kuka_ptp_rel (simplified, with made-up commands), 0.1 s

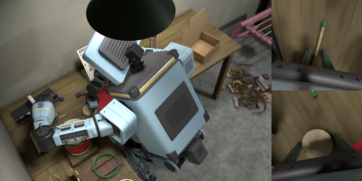R joints 112 -8 -94 93 63 -76 45, 404 185 21, 17 26 -95, 85 -52 1, 98. L joints 128 61 -109 100 88 -73 -71, 523 362 13, 0 0 -100, -93 36 0, 28. Torso joints 257. Base. Camera -479 705 1531, 40 -44 -81, -76 -65 -3

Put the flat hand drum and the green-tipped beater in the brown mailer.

R: GRIP(94.6)
L: GRIP(25.3)
